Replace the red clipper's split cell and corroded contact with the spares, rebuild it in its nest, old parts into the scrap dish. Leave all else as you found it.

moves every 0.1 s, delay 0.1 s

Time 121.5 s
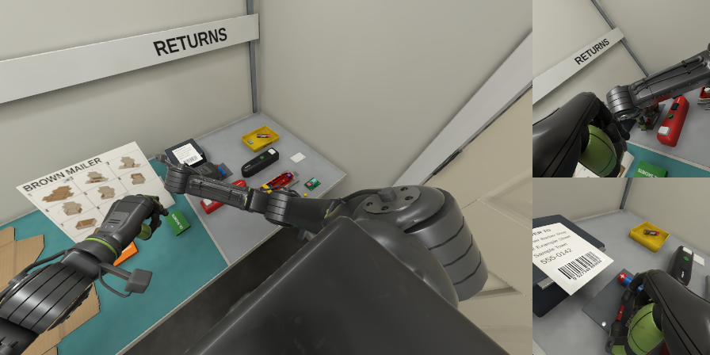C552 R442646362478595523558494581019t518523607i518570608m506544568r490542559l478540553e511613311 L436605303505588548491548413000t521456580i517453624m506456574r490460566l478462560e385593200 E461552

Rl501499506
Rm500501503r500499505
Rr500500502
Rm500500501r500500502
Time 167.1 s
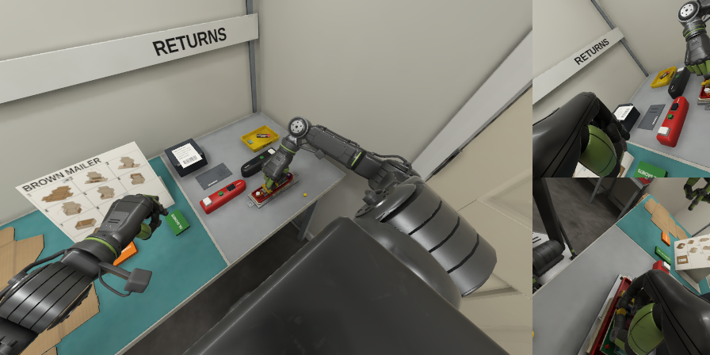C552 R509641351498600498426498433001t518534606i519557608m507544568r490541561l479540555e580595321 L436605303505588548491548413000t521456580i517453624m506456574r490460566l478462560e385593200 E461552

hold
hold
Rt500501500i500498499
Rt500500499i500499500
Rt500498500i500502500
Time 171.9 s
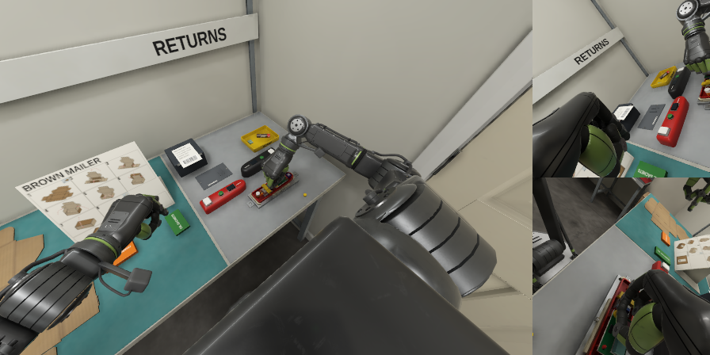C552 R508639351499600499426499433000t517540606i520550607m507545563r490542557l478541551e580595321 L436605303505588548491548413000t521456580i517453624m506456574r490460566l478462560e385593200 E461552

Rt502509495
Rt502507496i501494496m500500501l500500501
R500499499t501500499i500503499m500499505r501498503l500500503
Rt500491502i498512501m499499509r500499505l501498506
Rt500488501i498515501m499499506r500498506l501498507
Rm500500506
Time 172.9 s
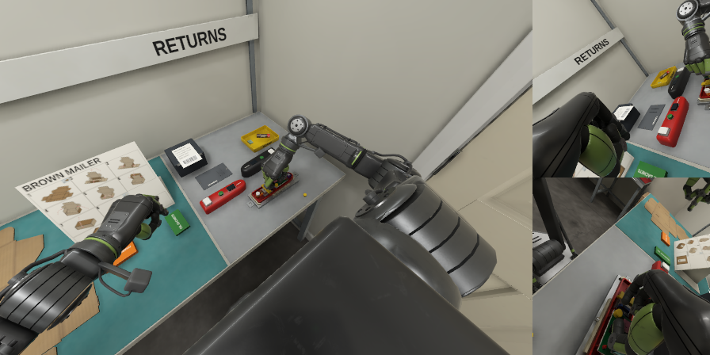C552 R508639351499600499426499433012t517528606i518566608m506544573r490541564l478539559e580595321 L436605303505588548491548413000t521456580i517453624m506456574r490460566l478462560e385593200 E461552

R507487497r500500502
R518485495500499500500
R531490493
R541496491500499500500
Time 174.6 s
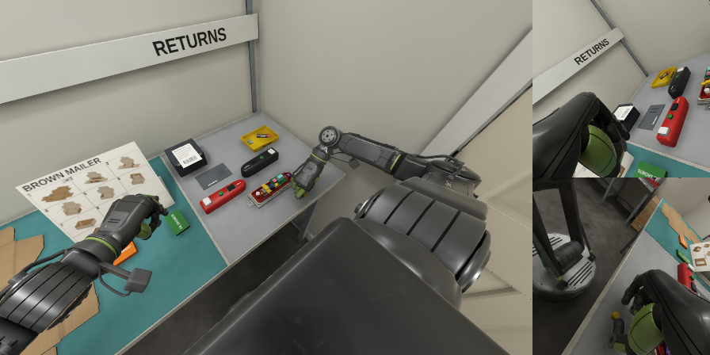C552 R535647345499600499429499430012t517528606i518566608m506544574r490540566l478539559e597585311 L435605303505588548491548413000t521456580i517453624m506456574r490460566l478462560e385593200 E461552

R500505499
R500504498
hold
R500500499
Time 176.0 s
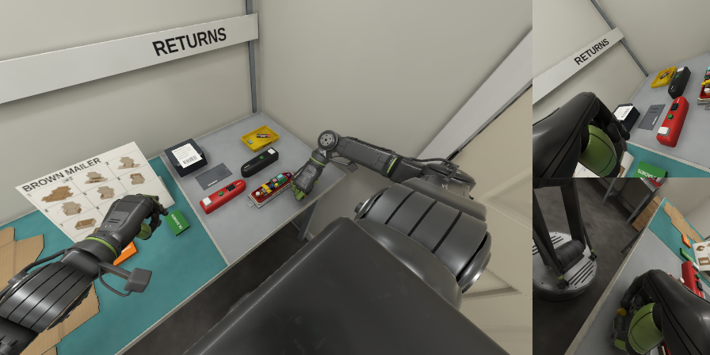C552 R535650345499600499429499430004t517533607i518561608m506544574r490540566l478539559e597587310 L435605303505588548491548413000t521456580i517453624m506456574r490460566l478462560e385593200 E461552

Rt500503500i501495500
Rt500500499i500499499
Rt501501498i501497498m500500497r500500498l501500498
Rr500500497
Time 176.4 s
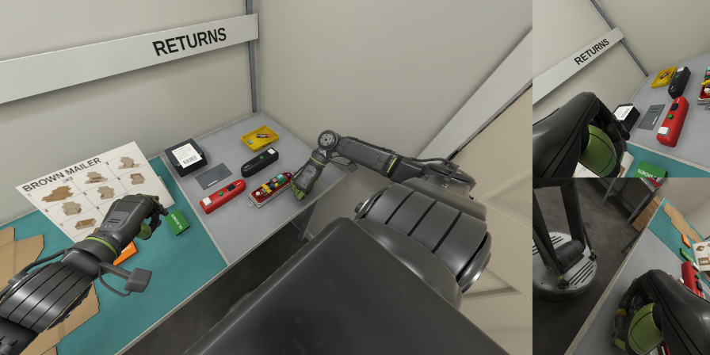C552 R535650345499600499429499430002t517534607i518557609m506544574r490540566l478539559e597587311 L436605303505588548491548413000t521456580i517453624m506456574r490460566l478462560e385593200 E461552

Rt501504499m500500497l501500497
R500498499t500503499i500497499m500500497r500500497
R500496499m500500497r500500497l500500498
R500494498m500500497l500500498
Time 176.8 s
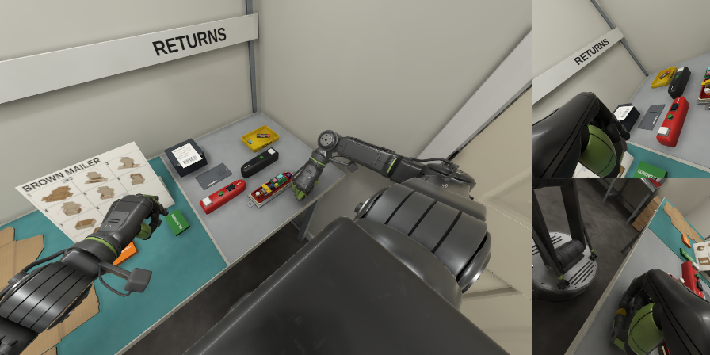C552 R535650345499600499429499430001t518534606i519557608m506544571r490540563l479539557e597587310 L435605303505588548491548413000t521456580i517453624m506456574r490460566l478462560e385593200 E461552

R500492498m500500497r500501498l500501498
hold
hold
hold
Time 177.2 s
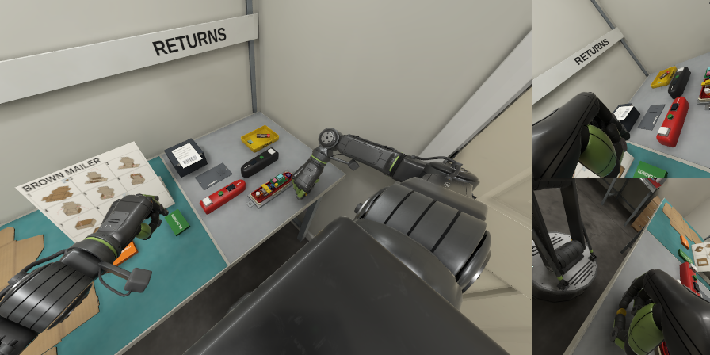C552 R535648345499600499429499430001t518534606i518557608m507544567r490541560l478540554e597586311 L435605303505588548491548413000t521456580i517453624m506456574r490460566l478462560e385593200 E461552

R499485499
R497473500
R490471507499498501500
R480477513498496502500
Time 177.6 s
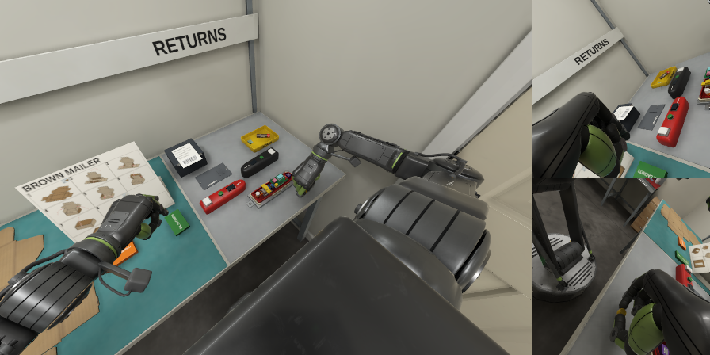C552 R534641346499600499429499430001t518534606i518557608m507544567r490541560l479541554e597583313 L435605303505588548491548413000t521456580i517453624m506456574r490460566l478462560e385593200 E461552

R472487521498494502500e468520523
R467496523497493502500e457528524
R469500520498494502500
R477501515499496502500
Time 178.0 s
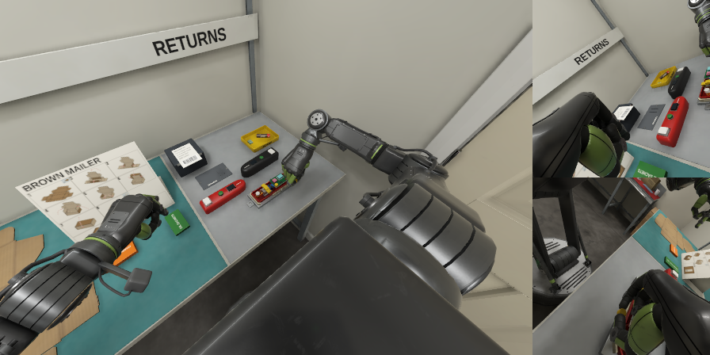C552 R524637353497600495434494425001t518534606i518557608m507544567r490541560l479541554e586590320 L435605303505588548491548413000t521456580i517453624m506456574r490460566l478462560e385593200 E461552

R487501507500498501500
R496500501
hold
hold
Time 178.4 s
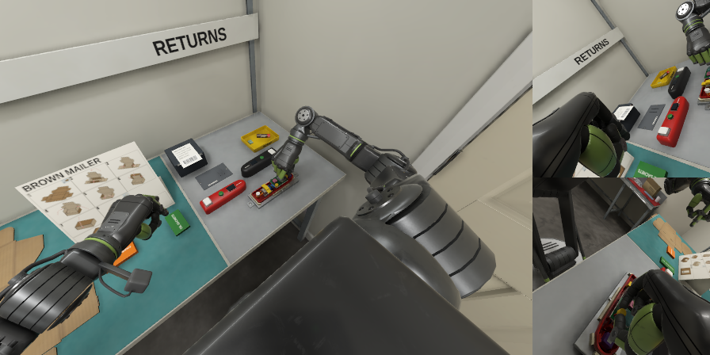C552 R518638358495600494438492422001t518534606i518557608m507544567r490541560l479541554e578593324 L436605303505588548491548413000t521456580i517453624m506456574r490460566l478462560e385593200 E461552

R500500499
R500502499
R500503498
R500503498
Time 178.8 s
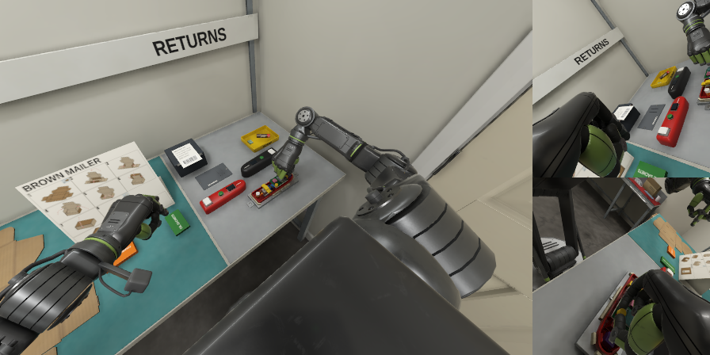C552 R518639358495600494438493422001t518534606i518557608m507544567r490541560l479541554e578593324 L436605303505588548491548413000t521456580i517453624m506456574r490460566l478462560e385593200 E461552

R500502498
R500501499
R500501499
R500501499
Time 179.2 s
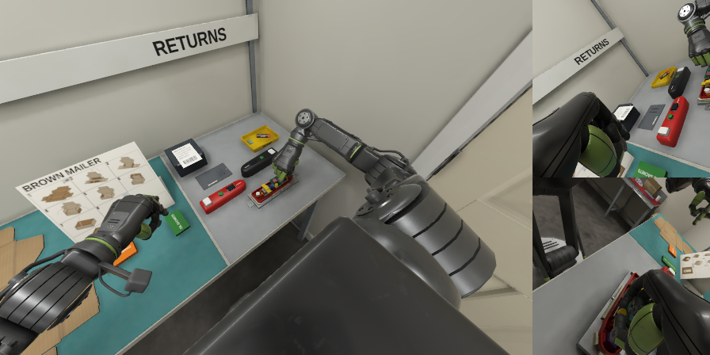C552 R518640357495600494437492422001t518534606i518557608m507544567r490541560l479541554e578594324 L436605303505588548491548413000t521456580i517453624m506456574r490460566l478462560e385593200 E461552

Rt500501500i501496498r500501499l500500499
hold
R500499499
hold
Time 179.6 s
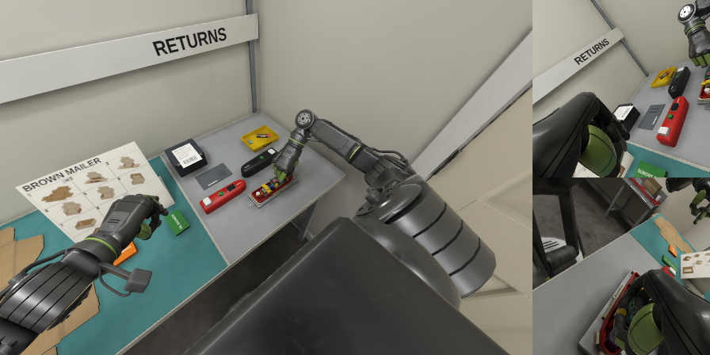C552 R518641357495600494437492422001t518534606i519557608m507544567r490542559l478541554e577594324 L436605303505588548491548413000t521456580i517453624m506456574r490460566l478462560e385593200 E461552

Ri501497498
Rt500501500i500499500
Rt500499500i500501500
Rt500496501i499503500
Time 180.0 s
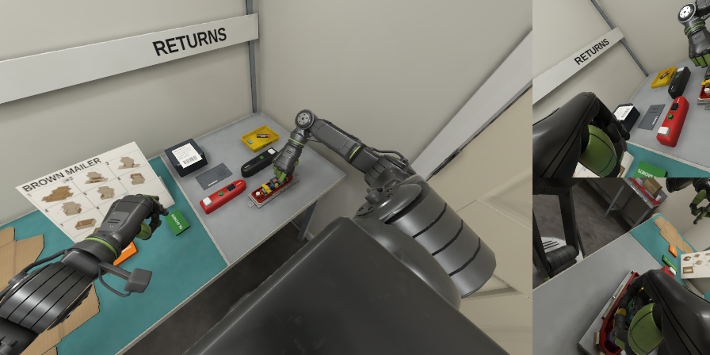C552 R518641358495600494437493422001t518534606i519557608m507544567r490542559l478541553e577594324 L436605303505588548491548413000t521456580i517453624m506456574r490460566l478462560e385593200 E461552

Rt500494501i499505500
Rt500495500i499508499m500500503r500499503l500499502
Rt500499499i499505499m500500505r500499505l501498503
Rm500500506l501498503
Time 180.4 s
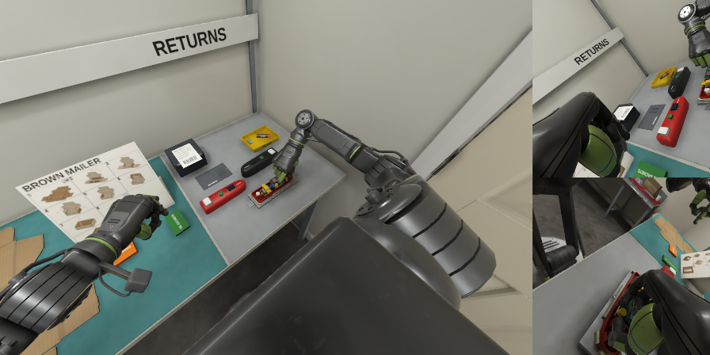C552 R518641358495600494437493422009t518529607i518562608m507544567r490542560l478540554e577594324 L436605303505588548491548413000t521456580i517453624m506456574r490460566l478462560e385593200 E461552

Rt500501500r500499503l501499503
Rm500500503r500500502
Rr500500502
R500496499l500500501
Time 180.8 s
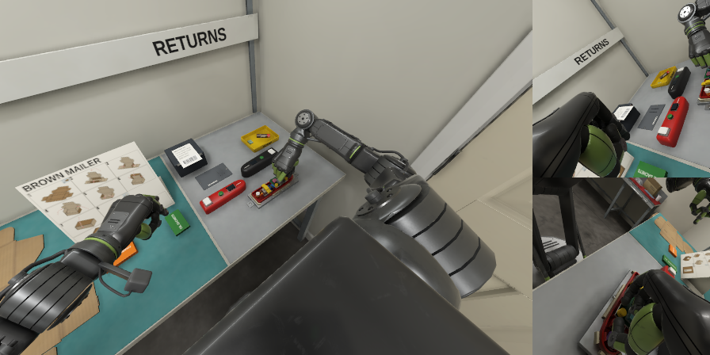C552 R518641358495600494437492422010t518529606i518565607m507543573r490541565l479538558e577594324 L436605303505588548491548413000t521456580i517453624m506456574r490460566l478462560e385593200 E461552

R499494499
R499491499l500501501
R499490499
R500492499
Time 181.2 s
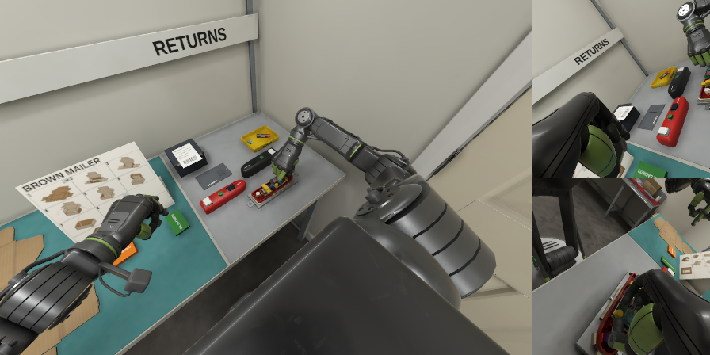C552 R518639358495600494438493422010t518529607i518565607m507543574r490541566l479539559e578594324 L436605303505588548491548413000t521456580i517453624m506456574r490460566l478462560e385593200 E461552

hold
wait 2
Rt500505500i501496501
hold
Ri501495500
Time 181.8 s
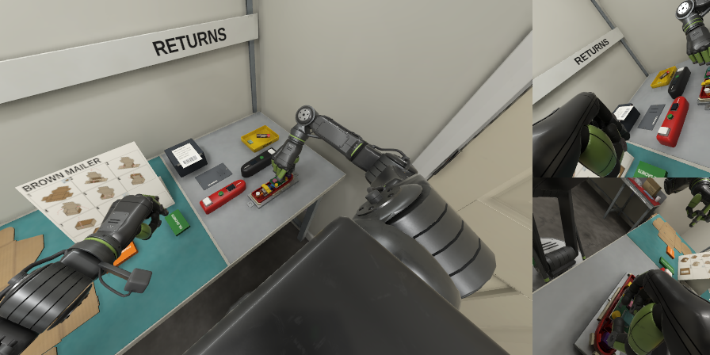C552 R518638358495600494437492422007t518531607i518563608m507543574r490541566l479539559e578593324 L436605303505588548491548413000t521456580i517453624m506456574r490460566l478462560e385593200 E461552

Ri500495500
Rt500501500i500495500
Rt500497500i500495500
Rt500496500i501495500
